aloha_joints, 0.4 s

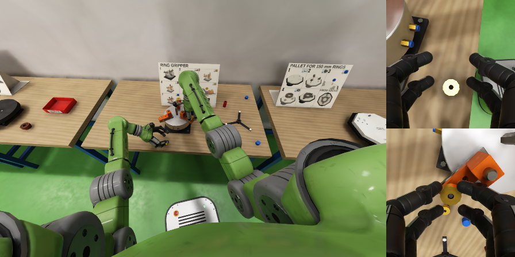R joints -11 14 72 18 47 -131 55, 588 -100 140, 0 -1 -100, 100 7 0, 17, tips 18 -18 146, 18 16 146, -18 18 147, -18 -18 147. L joints 8 -8 77 17 88 -119 29, 510 71 72, -6 -75 -66, -100 8 0, 46, tips 18 31 147, 18 -31 147, -18 -31 147, -18 31 147. Torso joints 758. Base. Camera 104 -14 742, 55 -11 -83, -21 -98 0
[0.136, -0.145, 1.338, 0.303, 1.531, -2.075, 0.504, 0.36, 0.018, 0.031, 0.147, 0.018, -0.031, 0.147, -0.018, -0.031, 0.147, -0.018, 0.031, 0.147, -0.195, 0.240, 1.256, 0.321, 0.825, -2.290, 0.961, 0.14, 0.018, -0.018, 0.146, 0.018, 0.016, 0.146, -0.018, 0.018, 0.147, -0.018, -0.018, 0.147, 0.758, 0.000, 0.000, 0.000]

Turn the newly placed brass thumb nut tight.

[0.136, -0.145, 1.338, 0.303, 1.531, -2.075, 0.504, 0.36, 0.018, 0.031, 0.147, 0.018, -0.031, 0.147, -0.018, -0.031, 0.147, -0.018, 0.031, 0.147, -0.196, 0.250, 1.149, 0.470, 0.888, -2.379, 0.117, 0.16, 0.018, -0.018, 0.146, 0.018, 0.019, 0.147, -0.018, 0.017, 0.147, -0.018, -0.018, 0.147, 0.758, 0.000, 0.000, 0.000]
